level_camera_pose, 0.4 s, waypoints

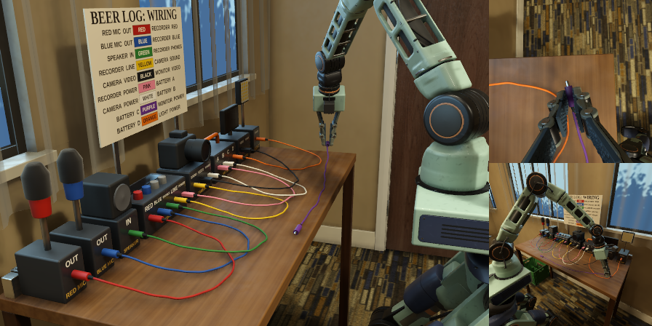R 258 412 1537, 5 94 35, 99 -1 -14, 11. Base. Camera 480, -1 30 95, 100 3 0
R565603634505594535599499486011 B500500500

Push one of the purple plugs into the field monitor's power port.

R546599635489594533595500533000
